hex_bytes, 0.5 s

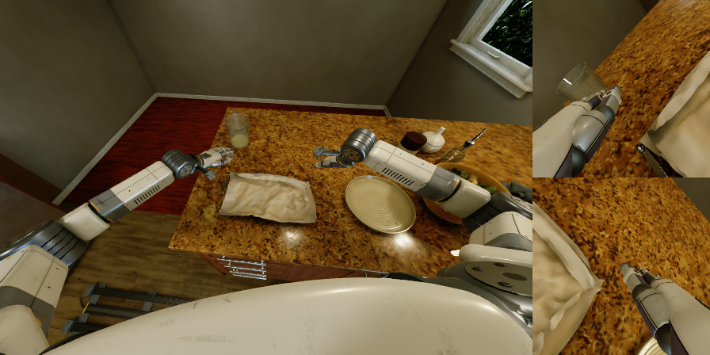R 234 553 393, 1 94 -33, -3 33 94, 29, tips 56 104 74, 26 143 97, 5 153 102, -18 145 97, -40 123 85. L -198 586 474, 7 99 15, -44 16 -88, 30, tips 55 -104 73, 27 -144 97, 4 -153 102, -18 -145 97, -40 -123 86. Base. Head -9 53. Camera 1598, 0 80 60, 100 0 0

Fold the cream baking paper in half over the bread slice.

CDA72F8BF74874D58EB25800800800800800800800800800800800800800800800879B237B05A080E969B0B8087FD80C7FE8108038008008008008008008017FB7F0800800800800800
